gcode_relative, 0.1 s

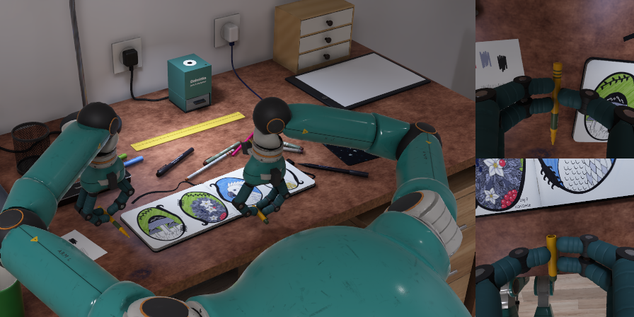R 493 -209 33, 10 2 -99, -5 -100 -3, 5, tips 0 -13 130, 12 10 130, -12 9 130. L 637 59 44, 12 -6 -99, 8 -99 7, 3, tips 0 11 130, 12 -8 131, -12 -8 131. Camera -554 583 974, 70 -49 -53, -57 -82 2

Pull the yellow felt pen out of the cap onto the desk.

T1 G91 G1 X0.6 Y-2.0 Z-6.2 A-0.5 B1.0 C0.0 S0.0
T2 G91 G1 X0.6 Y0.7 Z-8.1 A0.2 B1.6 C0.1 S0.0
